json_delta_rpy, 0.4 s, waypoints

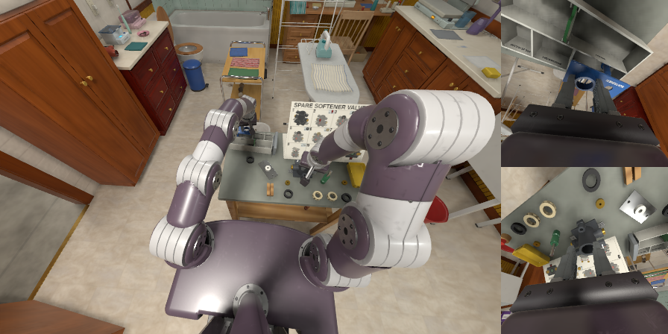R 405 -189 179, 33 -9 -94, 25 97 0, 32. L 684 112 98, 31 8 -95, -23 97 1, 36. Base. Camera 12 8 772, 53 6 -85, 12 -99 0

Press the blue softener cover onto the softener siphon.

{"right": {"position": {"x": 0.1, "y": 0.0, "z": 0.0}}, "left": {"position": {"x": -2.5, "y": 1.4, "z": -12.8}, "rotation": {"roll": -0.4, "pitch": -0.5, "yaw": 0.0}, "grip": 0.27}}
